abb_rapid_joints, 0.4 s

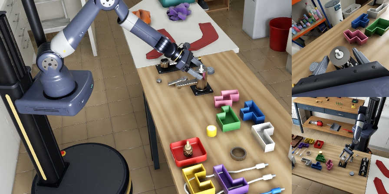R joints -22 56 79 -103 22 -59, 699 177 902, 79 -7 -61, -8 -100 0, 79. Torso joints 519. Camera 778 -1106 1750, -22 77 -60, 98 19 -10
MoveAbsJ [-22.5,56.5,79.4,-103.0,22.1,-58.8], vmax, fine, tool0;
g_MoveTo 78.9;
Set_torso [519.1];

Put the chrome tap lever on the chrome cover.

MoveAbsJ [-22.9,52.2,80.4,-94.7,21.9,-67.4], vmax, fine, tool0;
